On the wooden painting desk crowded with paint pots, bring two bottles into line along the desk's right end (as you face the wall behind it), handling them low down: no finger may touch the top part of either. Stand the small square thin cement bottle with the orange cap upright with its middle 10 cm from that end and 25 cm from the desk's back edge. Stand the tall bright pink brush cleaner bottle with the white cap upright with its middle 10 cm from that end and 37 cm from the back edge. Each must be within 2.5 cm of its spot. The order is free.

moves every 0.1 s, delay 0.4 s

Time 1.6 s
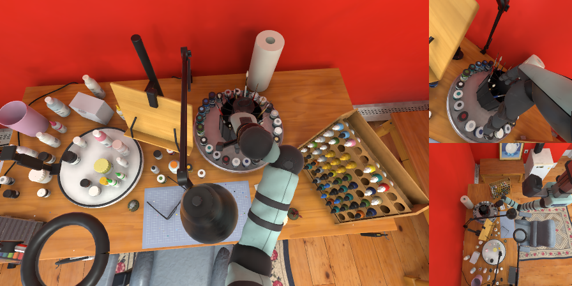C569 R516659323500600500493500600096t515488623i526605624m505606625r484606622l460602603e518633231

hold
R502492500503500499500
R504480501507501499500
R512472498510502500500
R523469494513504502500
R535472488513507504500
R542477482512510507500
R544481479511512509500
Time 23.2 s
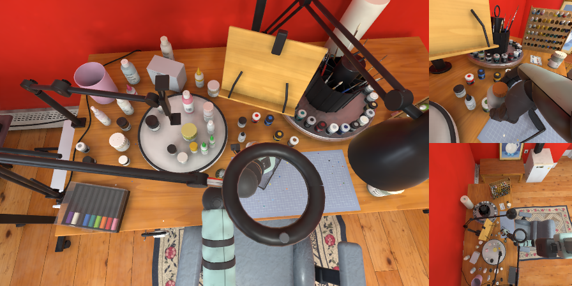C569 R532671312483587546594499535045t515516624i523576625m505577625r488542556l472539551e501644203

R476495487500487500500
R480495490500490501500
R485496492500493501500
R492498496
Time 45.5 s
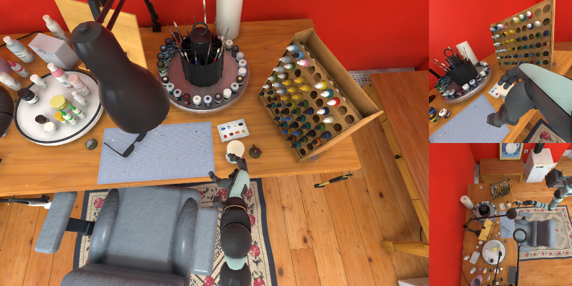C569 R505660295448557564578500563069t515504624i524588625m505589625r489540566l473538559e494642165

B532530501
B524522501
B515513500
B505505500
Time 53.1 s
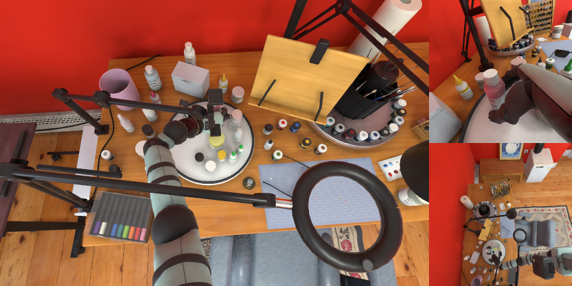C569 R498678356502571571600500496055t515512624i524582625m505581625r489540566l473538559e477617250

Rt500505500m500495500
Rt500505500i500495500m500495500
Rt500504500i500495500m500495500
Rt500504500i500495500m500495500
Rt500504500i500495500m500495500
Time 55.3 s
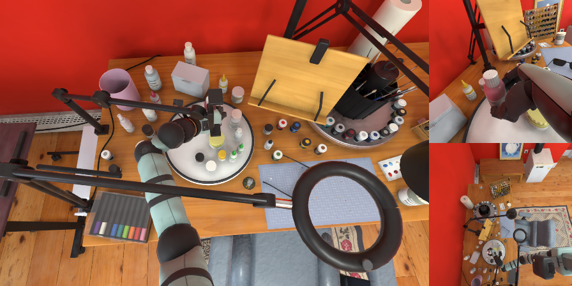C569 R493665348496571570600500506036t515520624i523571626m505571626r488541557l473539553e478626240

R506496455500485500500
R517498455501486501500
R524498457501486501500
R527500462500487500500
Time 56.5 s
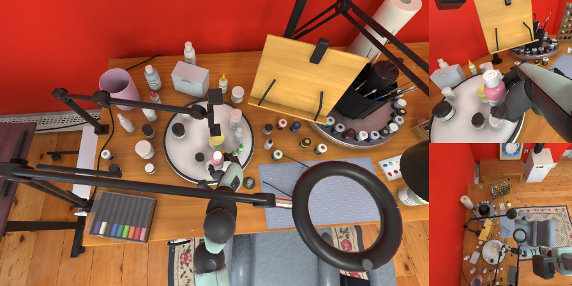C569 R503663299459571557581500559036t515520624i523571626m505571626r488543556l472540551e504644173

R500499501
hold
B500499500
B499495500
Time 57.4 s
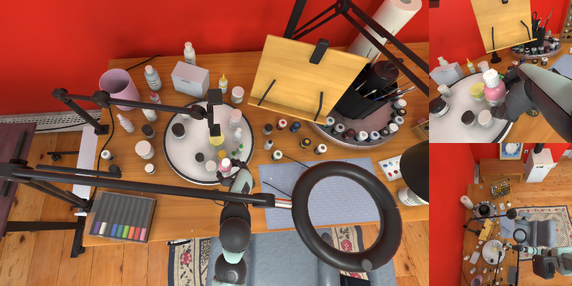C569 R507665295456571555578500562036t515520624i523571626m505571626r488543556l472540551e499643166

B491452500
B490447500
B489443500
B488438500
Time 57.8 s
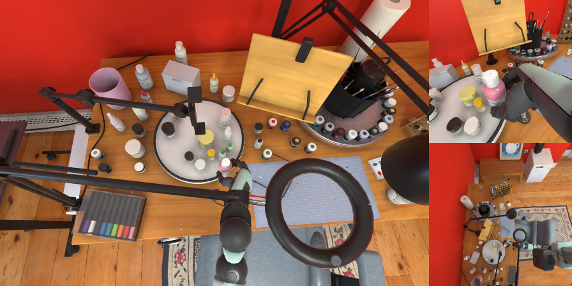C569 R507665295456571555578500563036t515520624i523571626m505571626r488543556l472540551e500643166

Rt503514498 B487435500
B487433500
B487432500
B487432500
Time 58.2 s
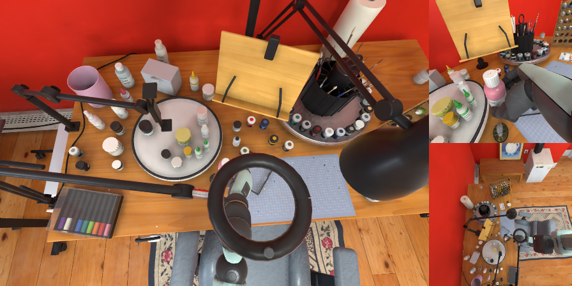C569 R507665295456571555578500563036t515520624i523571626m505571626r488543556l472540551e498643167

B486432500
B487434500
B488437500
B488440500
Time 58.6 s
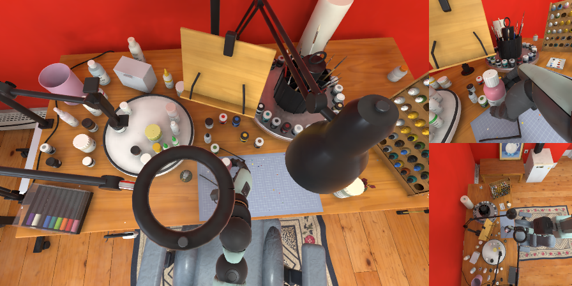C569 R507665295456571555578500563036t516520625i523571626m505571626r488543556l472540551e498643167

Rt500514497 B489444500
B490448500
B491454500
B492461500
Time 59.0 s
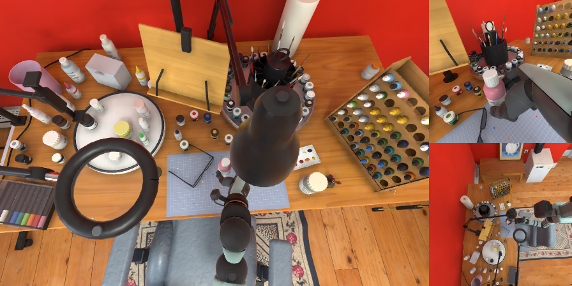C569 R507665295456571555578500563036t516520625i523571626m505571626r488543556l472540551e498643167

B494468500
B496475500
B497483500
B498491500
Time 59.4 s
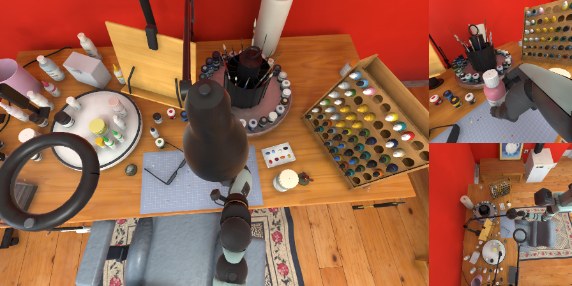C569 R508665295456571555578500563036t515520624i523571626m505571626r488543556l472540551e498643167

B497495500
B492491500
B482482500
B473472500
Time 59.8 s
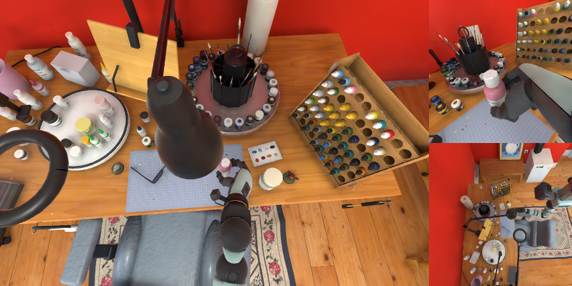C569 R508665295456571555578500563036t515520624i523571626m505571626r488543556l472540551e498643167

B465464500
B461459500
B459457500
B459457499
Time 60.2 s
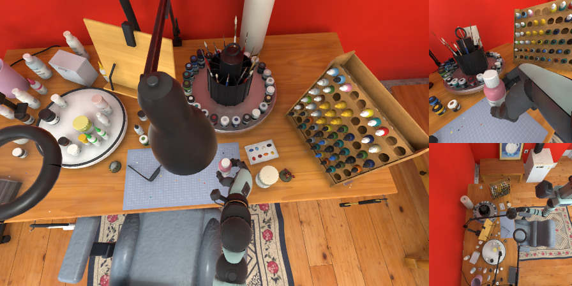C569 R507664295456571555578500563036t515520624i523571626m505571626r488543556l472540551e498643166

B462460499
B468466500
B476475500
B486485500
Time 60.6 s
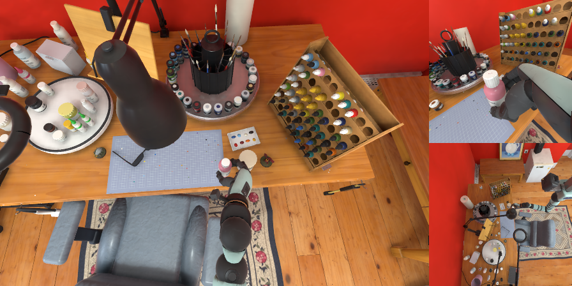C569 R507665295456571555578500563036t515520624i523571626m505571626r488543556l472540551e498643167

B495494500
Rt503514498 B500495500
B500488500
B499478500
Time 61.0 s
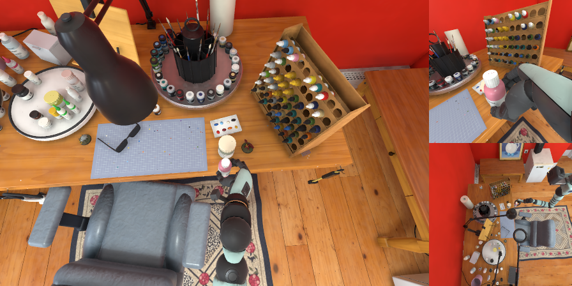C569 R508665295456571555578500563036t515520624i523571626m505571626r488543556l472540551e499643166

B498468500
B498460500
B497453500
B497447500
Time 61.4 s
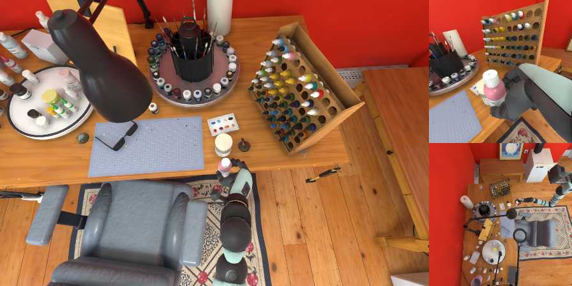C569 R507665295455571555578500563036t516520625i523571626m505571626r488543556l472540551e498643167

Rt500514497i500493498m500494498 B497442500
B497437500
B497434500
B496432500
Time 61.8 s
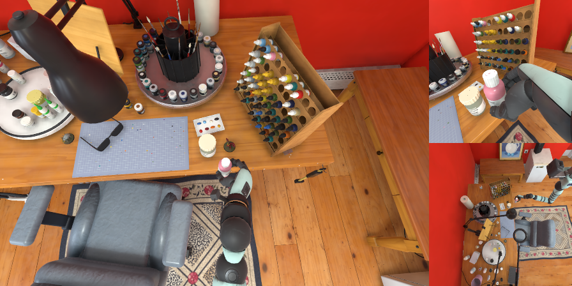C569 R507665295456571555578500563036t516520625i523571626m505571626r488543556l472540551e501643167

B496432500
B497432500
B497433500
B497436500
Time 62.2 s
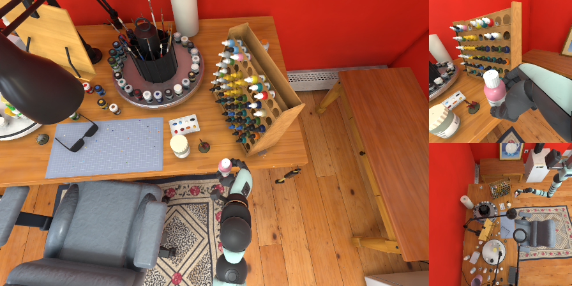C569 R507665295456571555578500563036t515520625i523571625m505571626r488543556l472540551e498643167

B497440500
B497445500
B497451500
B498458500
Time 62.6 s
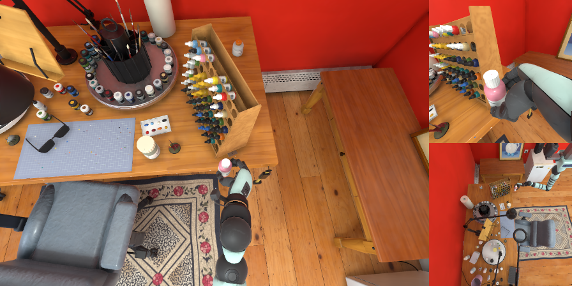C569 R508665295456571555578500563036t515520625i523571625m505571626r488543556l472540551e498643167

B499465500
B499473500
B499482500
B499491500
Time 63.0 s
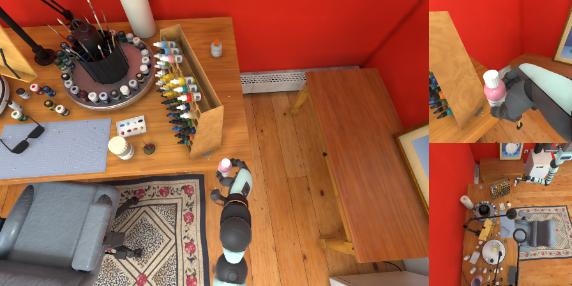C569 R508665295456571555578500563036t514520625i523571625m505571626r488543556l472540551e498643167

B502497500
Rt503514498 B510496500
B521491500
B530485500
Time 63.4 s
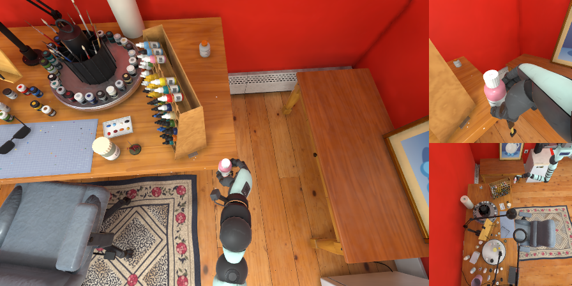C569 R508665295456571555578500563036t514520625i523571625m505571626r488543556l472540551e498643167

B539480500
B546477499
B552474499
B555473500
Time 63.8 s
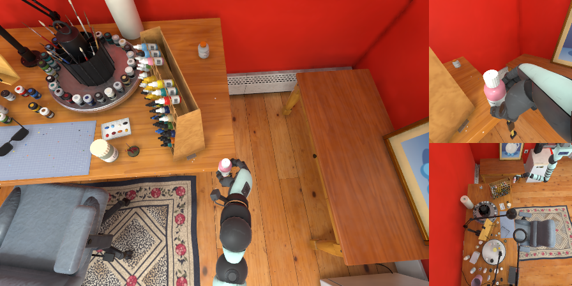C569 R507665294456571555578500563036t515520625i523571625m505571626r488543556l472540551e498642167

Rt501514497 B558472500
B558471500
B557472500
B554474500
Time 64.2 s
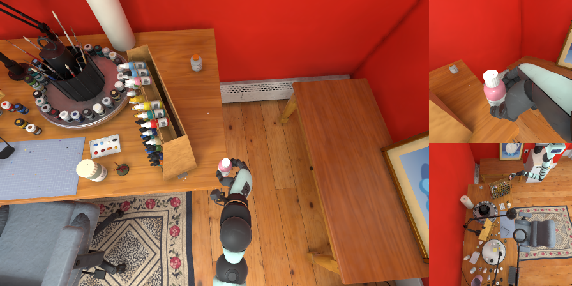C569 R507665295456571555578500563036t516520625i523571625m505571626r488543556l472540551e498643167

B549476499
B543479499
B535483500
B527487500
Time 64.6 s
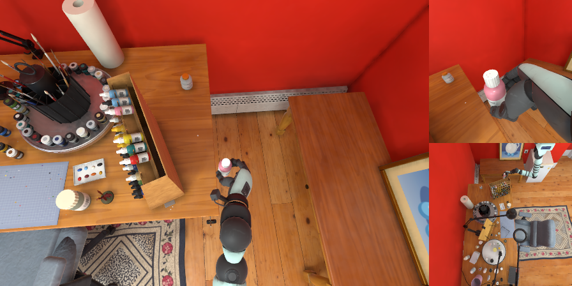C569 R508665295456571555578500563036t516520625i523571625m505571626r488543556l472540551e498643167

B517492500
B507497500
hold
hold
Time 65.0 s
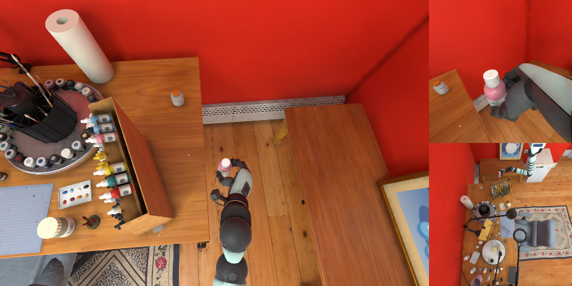C569 R507665295456571555578500563036t515520625i523571625m505571626r488543556l472540551e498643166

hold
hold
Rt500514497
hold
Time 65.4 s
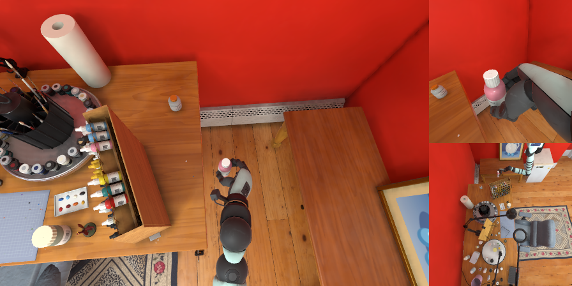C569 R507665295455571555578500563036t515520625i523571625m505571626r488543556l472540551e498643167

hold
R492503509500498500500
R482508519499496499500
R475510527499495499500
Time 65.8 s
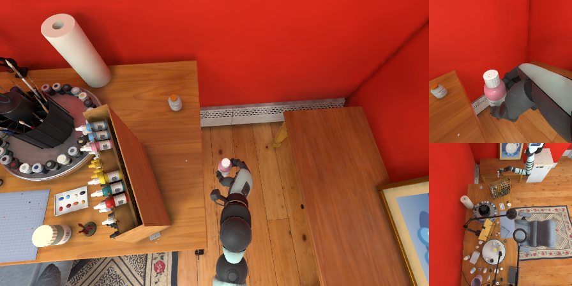C569 R507665295456571555578500563036t515520625i523571625m505571626r488543556l472540551e498643167

R472512530499494499500
R469514533499494499500
R467514535499493499500
R467513534499493499500
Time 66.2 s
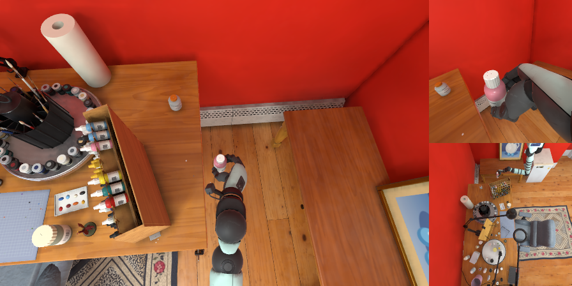C569 R502667300454572552575500566036t514520624i523571625m505571626r488543556l472540551e500643170

R469512532499494499500
R472510530499495499500
R474508527499496499500t503514498
R475507526500496500500
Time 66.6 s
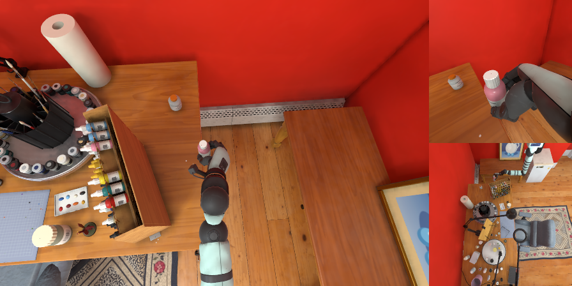C569 R490673313450573547569500572036t514520624i523571625m505571626r488543556l472540551e502645185

R475507526500496500500
R476506526500496500500
R475506525500496500500
R478507521
